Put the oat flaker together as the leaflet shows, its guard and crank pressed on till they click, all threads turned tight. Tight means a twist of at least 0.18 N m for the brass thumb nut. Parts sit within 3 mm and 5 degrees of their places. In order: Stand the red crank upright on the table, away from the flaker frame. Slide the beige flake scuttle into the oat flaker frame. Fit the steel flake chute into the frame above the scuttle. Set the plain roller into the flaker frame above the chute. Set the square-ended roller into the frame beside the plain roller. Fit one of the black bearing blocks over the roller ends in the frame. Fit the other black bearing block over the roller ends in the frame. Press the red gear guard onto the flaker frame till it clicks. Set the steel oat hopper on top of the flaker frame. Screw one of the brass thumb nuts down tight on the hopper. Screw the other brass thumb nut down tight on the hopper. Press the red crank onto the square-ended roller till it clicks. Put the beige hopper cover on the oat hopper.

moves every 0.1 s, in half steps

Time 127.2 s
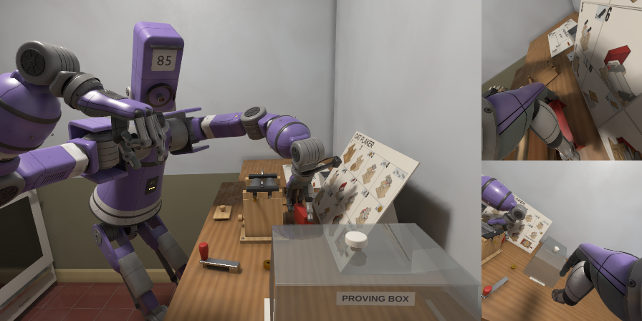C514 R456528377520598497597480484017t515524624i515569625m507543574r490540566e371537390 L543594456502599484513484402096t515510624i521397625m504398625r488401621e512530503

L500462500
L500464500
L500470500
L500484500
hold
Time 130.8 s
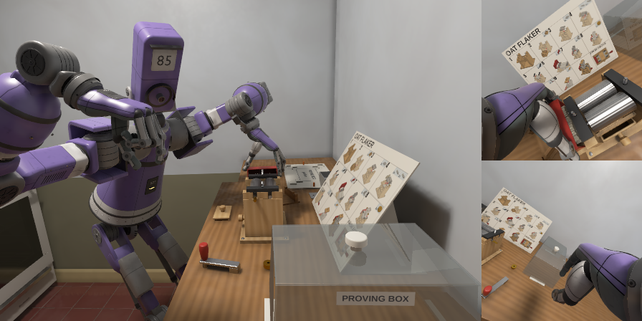C514 R456528377520598497597480484017t515524624i515569625m507543574r490540566e371537390 L514566478481598499402481507096t514510624i521397625m504398625r488401621e518509553

L500510500
L500510500
L500508500
L500508500
L500510500
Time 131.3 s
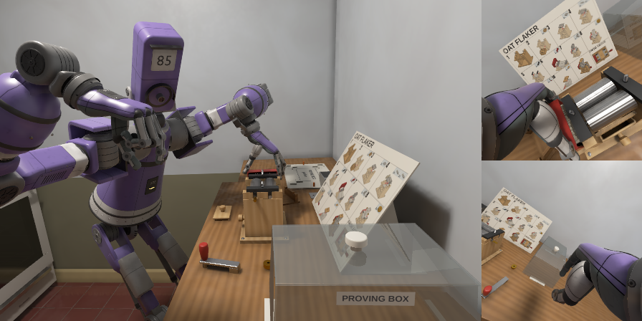C514 R456528377520598497597480484017t515524624i515569625m507543574r490540566e371537390 L514568478481598498402481508096t514510624i521397625m504398625r488401621e519511554

Lt502473504i499511503
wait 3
Lt501466503i500516503m501514500
L498508501t502445499i499528504m501520500
L498512501t502441497i499529503m501522500
L500514500t502436496i499532503m501526498r500503500
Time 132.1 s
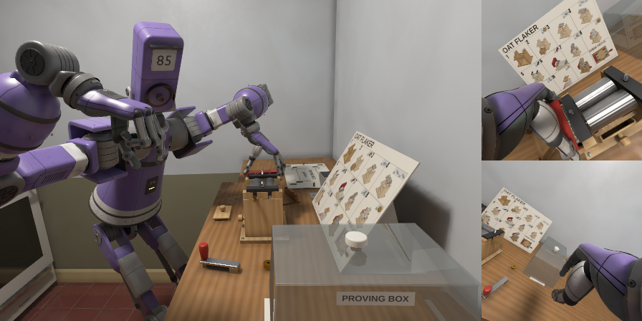C514 R456528377520598497597480484017t515524624i515569625m507543574r490540566e371537390 L514569478481598498402481508096t515510624i521399625m504399626r488401621e519511554

L500520500m501527498r500504500e500500497
L498524501
L498528501t503434495i499534502m500523498
L498530501
L497534502
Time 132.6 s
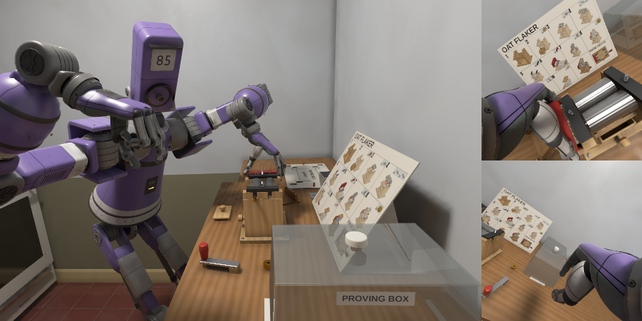C514 R455528377520598497597480484017t515524624i515569625m507543574r490540566e371537390 L515569478481598497402481508096t515511623i520400626m503400625r488405621e519511554

L497538502
L497542502
L497546502
L502502499500500500500
L502500499
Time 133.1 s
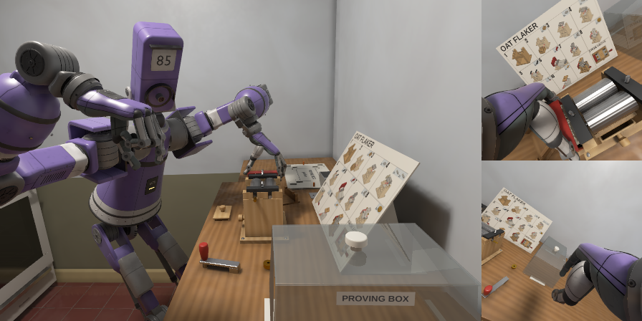C514 R456528377520598497597480484017t515524624i515569625m507543574r490540566e371537390 L515569478478598497403478507095t514511623i520401626m503401625r488405621e519511554

hold
hold
hold
hold
L502504499
L502500499
L502498499
L502496499
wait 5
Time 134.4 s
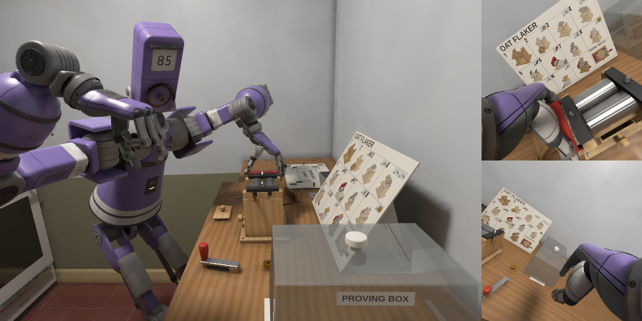C514 R456528377520598497597480484017t515524624i515569625m507543574r490540566e371537390 L515569478478598497403478507095t514511623i520401626m503401625r488405621e519511554

L500500500500500500500
hold
hold
hold
Lt502460503i500520503m501514500
Lt500493502i500503501m500502500
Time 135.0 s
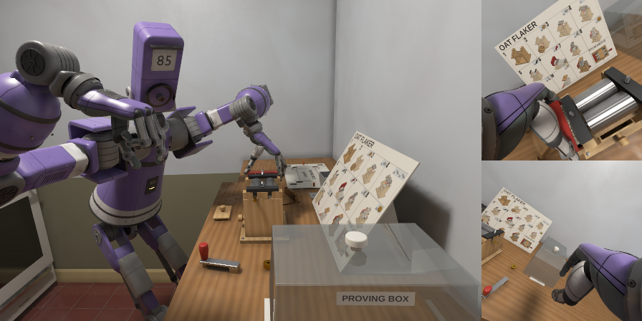C514 R456528377520598497597480484017t515524624i515569625m507543574r490540566e371537390 L515569478477597497403477507096t514511623i520400626m503400625r488405621e519512555

Lt500501500i500499500m500499500r500499500
Lt500501499i500499500m500499500r500498500
Lt500501499m500498500r500497500
Lt500501499i499500500m500497500r500497500
Lt500504498i500496498m500493499r500493500
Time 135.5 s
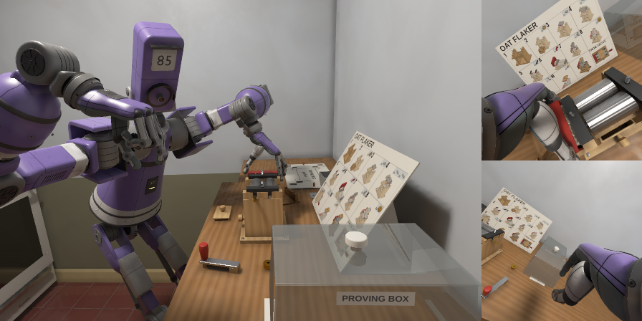C514 R456528377520598497597480484017t515524624i515569625m507543574r490540566e371537390 L515569478478597497403478507096t514514622i520396625m503396625r488401621e519512554

Lt501504498i501495497m501493499r500489499
Lt501502499i501495497r500490498
Lt500499500i501495496
L500494500500500497500t500498502i501495496
L502478499499500496500t500498501i500498498
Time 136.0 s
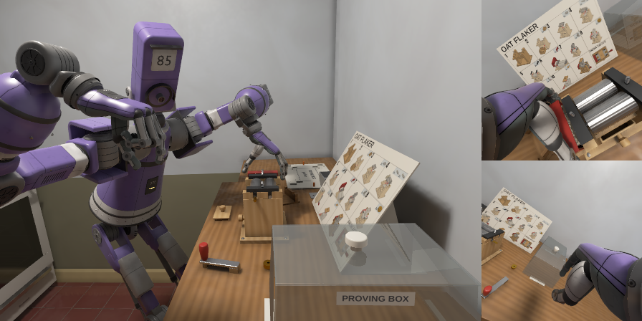C514 R456528377520598497597480484017t515524624i515569625m507543574r490540566e371537390 L515568478479598497402479507096t515516621i521390621m504390624r488390620e519511554

L504462499499500496500i500500501
L506448501
L504446502
L503450500
L503460500
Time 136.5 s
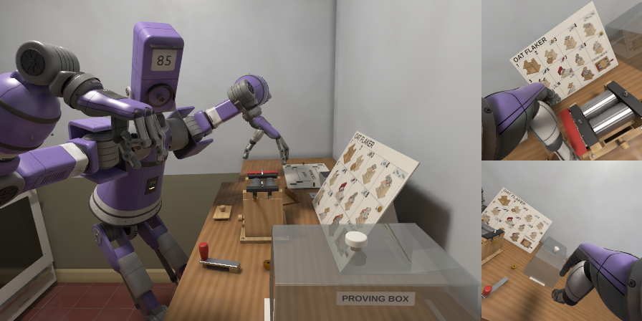C514 R456528377520598497597480484017t515524624i515569625m507543574r490540566e371537390 L516555478481598497402481508096t515515621i521391623m504390624r488390620e517507555

L502480499
L500494500
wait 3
Li501501501m500501500r500505502
Lt500499501i502502501m501501500r500530501
Lt500498502i502503502m502502501r501562479
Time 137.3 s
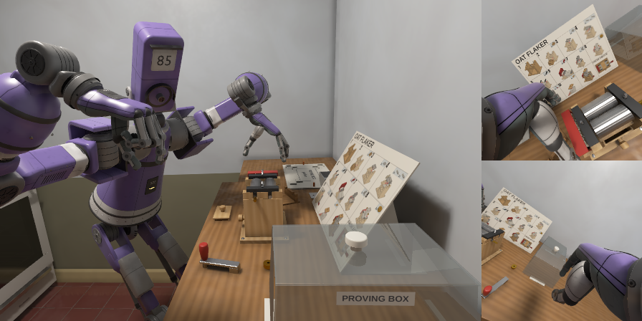C514 R456528377520598497597480484017t515524624i515569625m507543574r490540566e371537390 L516554478481598497402481508096t515515621i522392623m504391624r488401622e517506555

Lm502503501r502559453
Lr502532450
hold
hold
Lr500500496
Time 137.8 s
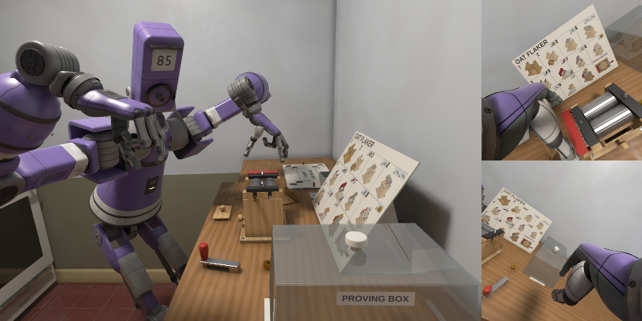C514 R456528377520598497597480484017t515524624i515569625m507543574r490540566e371537390 L516554478481598497402481508096t515512623i523396625m506394625r490460568e517506555

hold
Lt500495501i501501500m500502500
L515498511t500490502i501507501m500507501e496498515
L537494528500500497500t500491501i500511500m500513500
L563490544501500494500t500493500m500512500
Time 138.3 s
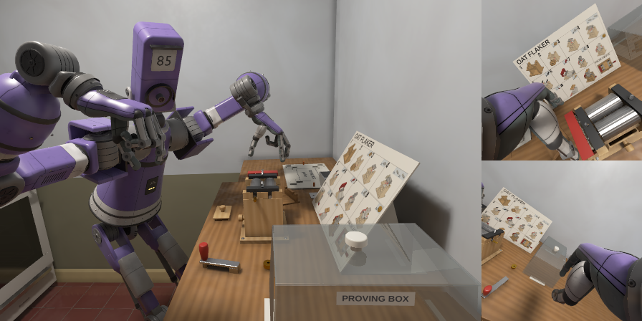C514 R456528376520598497597480484017t515524624i515569625m507543574r490540566e371537390 L520553480481598497402482508086t515504624i524405627m506402626r490460566e516506559

L581490556503500493500t500495500i500504498m500504500e502534555
L594496561501498492500t500496500i500499499m500502500e503546557
L601502564501498492500t500495501i500501500m500503500e499544554
L601514564502498489500t500499500i500499500m500501500e492534552
L598524560502500489500i500501500m500501500e491528543
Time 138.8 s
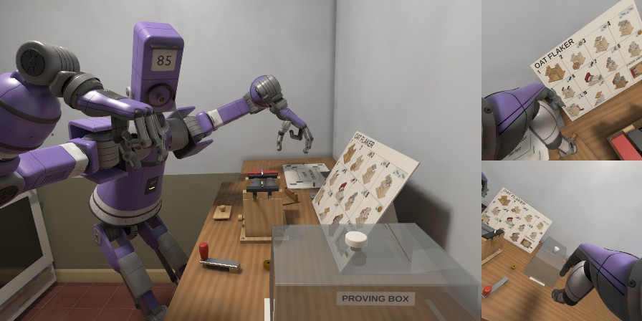C514 R456528377520598497597480484017t515524624i515569625m507543574r490540566e371537390 L545553496488599498401488506073t515497625i523409625m506409625r490460566e516516573

L597534559502500489500t500501500
L596538557504498488500
L595548556502498489500
L586556550500500490500
L571558543500500493500
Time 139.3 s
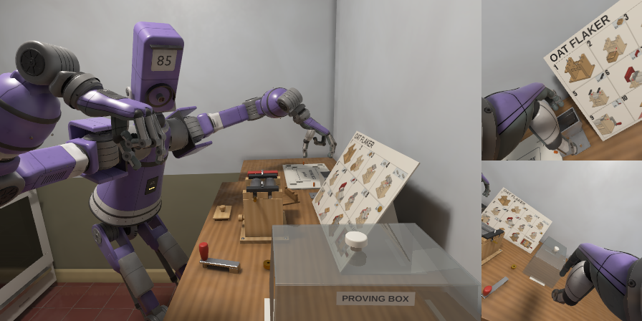C514 R456528377520598497597480484017t515524624i515569625m507543574r490540566e371537390 L570564511497600500400497506074t515498625i523409625m506409625r490460566e515525581

L557554536501500494500
L543544526e499512506
L530534518e500506503
L517520510
hold
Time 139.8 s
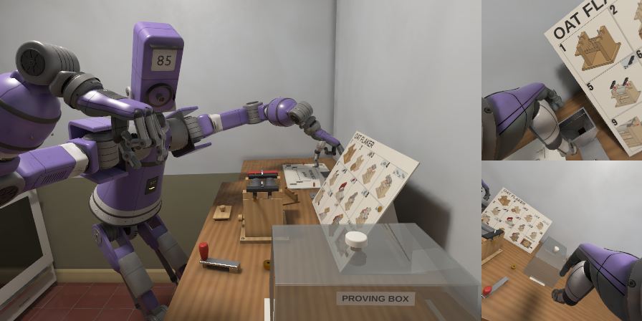C514 R456528377520598497597480484017t515524624i515569625m507543574r490540566e371537390 L581575518499600500400499506074t515498625i523409625m506409625r490460566e514529582

hold
hold
hold
L503518500
L503536500
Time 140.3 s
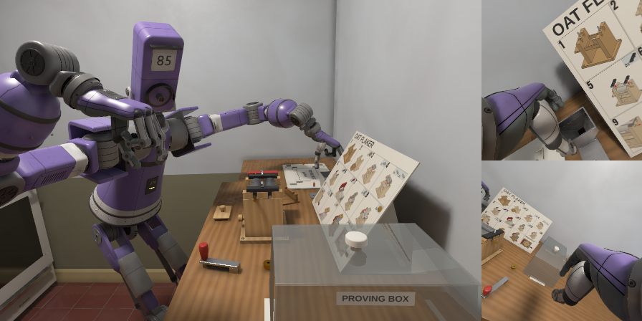C514 R456528377520598497597480484017t515524624i515569625m507543574r490540566e371537390 L581577518500600500400500506074t515498625i523409625m506409625r490460566e514529583

L500548500
L500546500499500498500
L500540500
L500530500
L500516500
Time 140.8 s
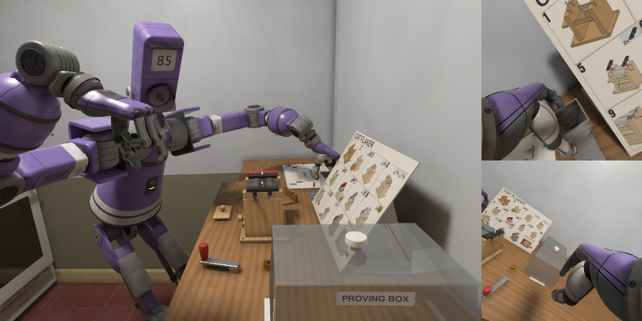C514 R456528377520598497597480484017t515524624i515569625m507543574r490540566e371537390 L581587518500600500400500505074t515498625i523409625m506409625r490460566e515533583

L500506500
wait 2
Lt500499500i500503500m500503500
Lt500496500i500505500m500505500
Li500505500m500505500
Lt500496500i500505500m500505500
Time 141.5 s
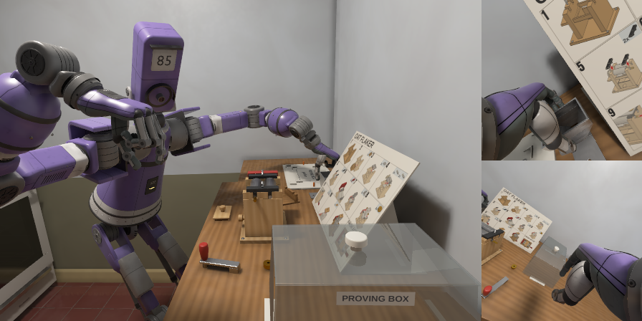C514 R456528377520598497597480484017t515524624i515569625m507543574r490540566e371537390 L581588518500600500400500506066t515495625i523414625m506414625r490460566e515533583

Lt500497500i500505500m500505500
Lt500497500i500505500m500505500
Lt500497500i500505500m500505500
Lt500496500i500505500m500505500
Li500505500m500505500
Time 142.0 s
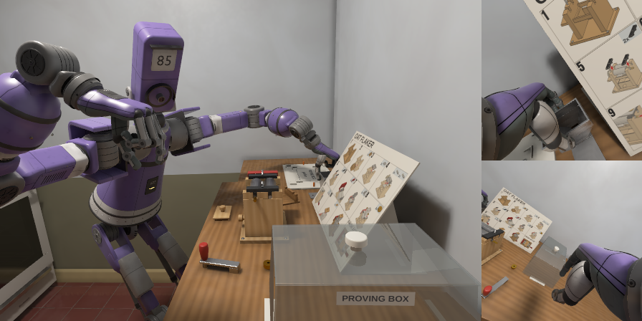C514 R456528377520598497597480484017t515524624i515569625m507543574r490540566e371537390 L581588518500600500400500506053t515490625i523422625m506422625r490460566e515533583

Lt500496500i500505500m500505500
Lt500499500i500501500m500501500
Lt500489499i500504500m500504499r500500499
Lt501479497i499508498m500508497r500500497
Lt502473495i499512497m500512496
Li499512498r500500497
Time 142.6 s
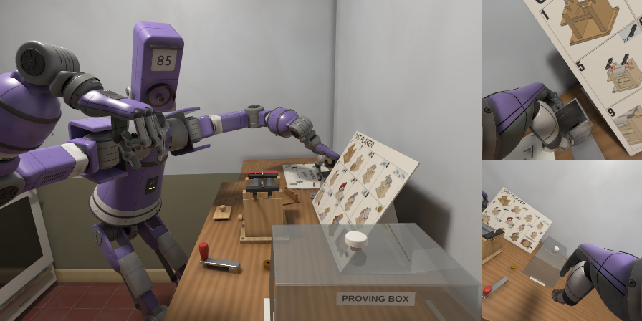C514 R456528377520598497597480484017t515524624i515569625m507543574r490540566e371537390 L581588518500600500400500506049t516487624i523424625m506424625r490460563e515533583

Lt502473495i499515498m500514497r500500497
L500498500t501473495
L500490500m500514496r500499497
L500480500
L500468500r500499497
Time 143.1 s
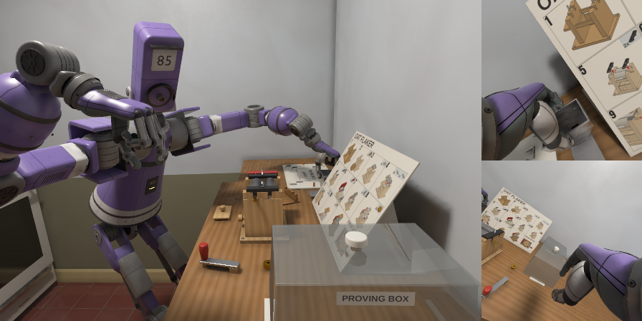C514 R456528377520598497597480484017t515524624i515569625m507543574r490540566e371537390 L581585518500600500400500506048t515488624i524425626m507424625r490459559e515532583

L500460500
L500458500e497480500
L500466500t502472495r500499499
L500478500
hold
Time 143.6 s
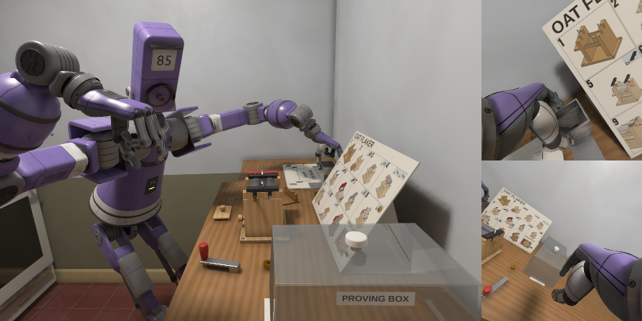C514 R456528377520598497597480484017t515524624i515569625m507543574r490540566e371537390 L581577518500600500400500506048t515488625i524425626m507424625r490457556e514529583

L500500500
hold
L497496500
L487476502500502500500
L471450503500506500500
L453426503500514500500
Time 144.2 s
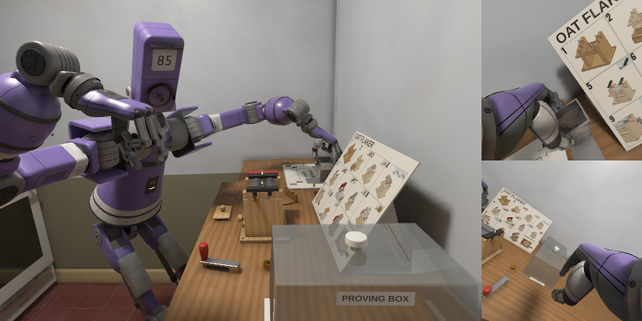C514 R456528377520598497597480484017t515524624i515569625m507543574r490540566e371537390 L577570518500600500400500509048t515488625i524425626m507424625r490457556e513528585

L442412504500520500500
L428414499500528500500
L416420488501540502500
L411438467500548503500
L408448442500554503500
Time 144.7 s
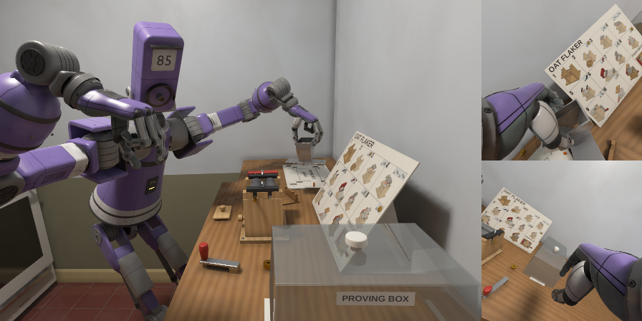C514 R456528377520598497597480484017t515524624i515569625m507543574r490540566e371537390 L556550514500600499409501541048t515488625i524425626m507424625r490457556e508526591

L412454427501552502500t503472495r500499499
L419454420500546500500e521480463
L424454416498544501500
R500500500 L425456411500546503500
L432460406501550502500
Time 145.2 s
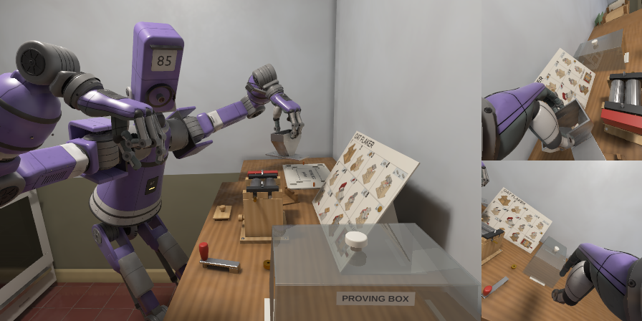C514 R456528377520598496597480484017t515524624i515569625m507543574r490540566e371537390 L535538492500600500435500576048t516488625i524425626m507424625r490456555e513520582

L433466401500552500500
L439476399498554501500e523474425
L442482396498558501500e521478419
L444492400498560501500e519486416
L445500404498562501500e517494413
